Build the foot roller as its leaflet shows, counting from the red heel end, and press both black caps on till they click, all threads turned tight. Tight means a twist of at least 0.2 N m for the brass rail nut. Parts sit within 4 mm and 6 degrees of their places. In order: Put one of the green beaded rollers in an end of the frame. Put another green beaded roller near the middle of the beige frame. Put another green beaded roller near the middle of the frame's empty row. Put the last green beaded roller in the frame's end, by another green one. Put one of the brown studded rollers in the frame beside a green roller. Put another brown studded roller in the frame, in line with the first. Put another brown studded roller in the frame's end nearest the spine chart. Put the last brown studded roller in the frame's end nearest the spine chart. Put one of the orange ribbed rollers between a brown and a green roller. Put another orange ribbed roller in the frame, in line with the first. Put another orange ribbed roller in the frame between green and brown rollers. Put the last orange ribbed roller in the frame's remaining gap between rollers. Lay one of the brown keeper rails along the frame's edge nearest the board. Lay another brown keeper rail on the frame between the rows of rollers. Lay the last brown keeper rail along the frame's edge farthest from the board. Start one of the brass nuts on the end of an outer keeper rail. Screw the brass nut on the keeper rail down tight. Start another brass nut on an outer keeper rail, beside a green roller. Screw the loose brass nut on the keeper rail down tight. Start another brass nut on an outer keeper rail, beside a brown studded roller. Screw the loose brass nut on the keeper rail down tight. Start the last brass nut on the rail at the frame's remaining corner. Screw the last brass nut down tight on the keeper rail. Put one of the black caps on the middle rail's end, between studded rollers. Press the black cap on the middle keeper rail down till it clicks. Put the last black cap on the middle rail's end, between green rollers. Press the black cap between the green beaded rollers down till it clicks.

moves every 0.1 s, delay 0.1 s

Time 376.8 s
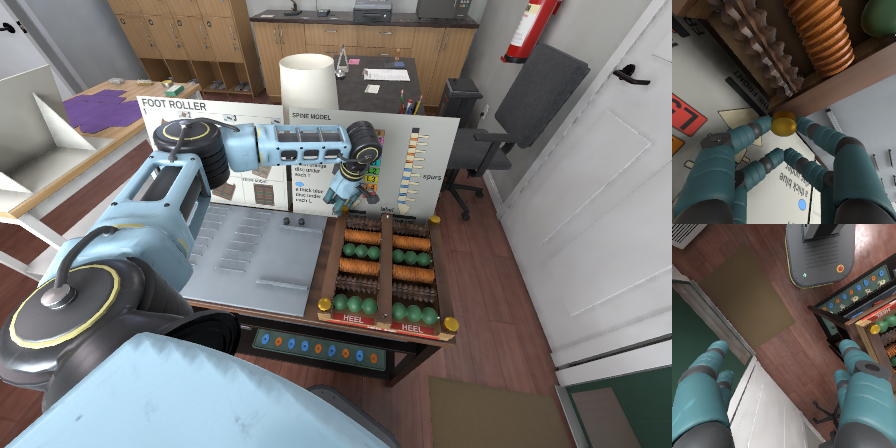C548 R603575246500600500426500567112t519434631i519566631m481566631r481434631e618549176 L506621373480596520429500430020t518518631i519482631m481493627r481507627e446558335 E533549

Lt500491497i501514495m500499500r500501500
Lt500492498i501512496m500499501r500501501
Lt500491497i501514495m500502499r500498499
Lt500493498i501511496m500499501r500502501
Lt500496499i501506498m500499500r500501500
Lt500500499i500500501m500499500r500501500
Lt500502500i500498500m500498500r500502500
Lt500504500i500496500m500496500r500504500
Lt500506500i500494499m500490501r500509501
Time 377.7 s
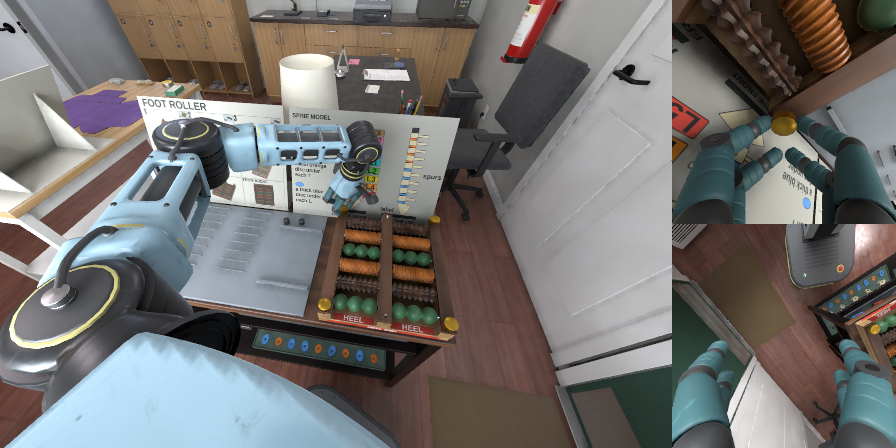C548 R603575246500600500426500567112t519434631i519566631m481566631r481434631e618549176 L506621373480596520429499430026t519521631i519479631m481490628r481510628e446558335 E533549

Lm500489503r500511503
L501500497500493500500t500502500i500498500m500490503r500510503
L505500493500481500500m500493502r500508502
L505500492499464498500m500495501
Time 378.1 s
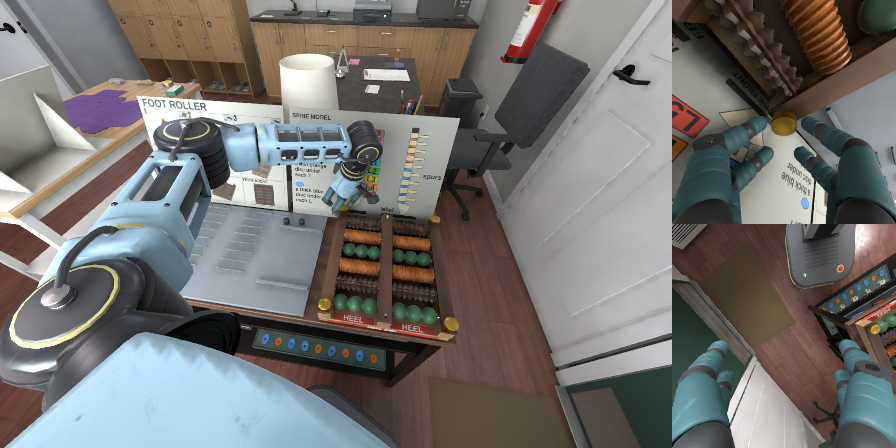C548 R603575246500600500426500567112t519434631i519566631m481566631r481434631e619549176 L507621372478596517438499421034t519525631i519475631m481478630r481522630e447558335 E533549

L500500493498448494500
L493500495498436491500
L490501494499431489500
L490501492500429488500
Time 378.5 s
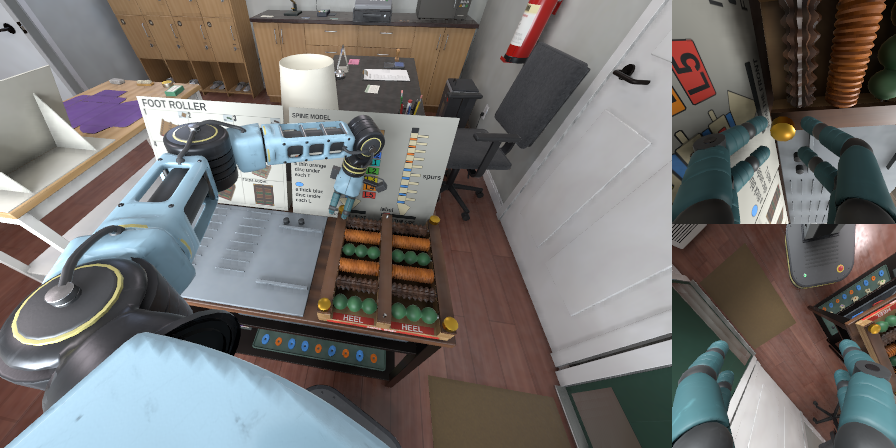C548 R603575246500600500426500567112t519434631i519566631m481566631r481434631e618549176 L505622369483598499506500400033t519525631i519475631m481476631r481524631e447560335 E533549

L494501491503429488500
L500501490505428489500
L504501491507428491500e479499495
L507501491507428493500e487498497
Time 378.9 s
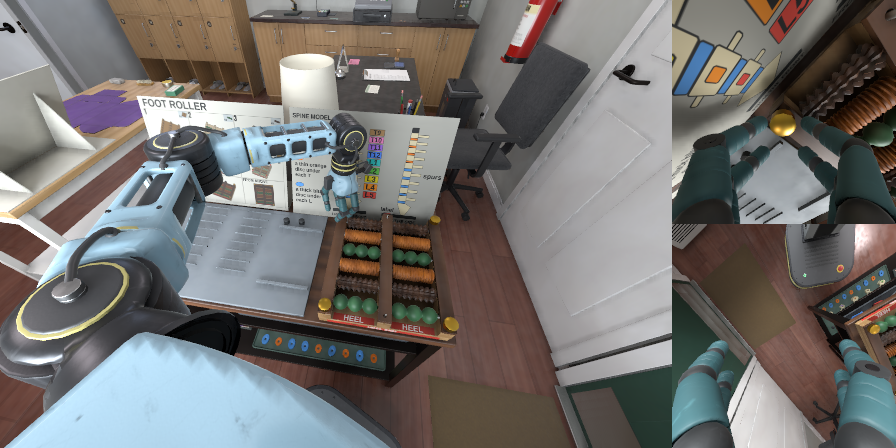C548 R603575246500600500426500567112t519434631i519566631m481566631r481434631e619549176 L506622367496600497572500430033t519525631i519475631m481476631r481524631e440562334 E533549

L509500493505428496500e496500499
L510500496500428499500
L510499499495428500500
L510498503491428498500
